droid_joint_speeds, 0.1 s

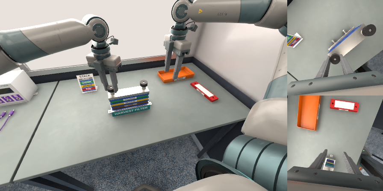R joints 139 59 -129 111 -67 87 137, 516 -385 210, 0 0 -100, -100 6 0, 66. L joints 102 5 -87 86 102 -95 -143, 576 -83 170, 0 0 -100, -69 -72 0, 39. Torso joints 589. Base. Head -26 43. Camera 130 -39 519, 65 -32 -69, -44 -90 0

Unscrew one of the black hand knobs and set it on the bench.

[0.00, 0.00, 0.00, 0.00, 0.00, 0.00, 0.00, 0.48, 0.16, -0.01, -0.22, -0.02, 0.18, 0.19, 2.04, 0.77, -0.002, 0.000, 0.000, 0.00, 0.00, 0.00]
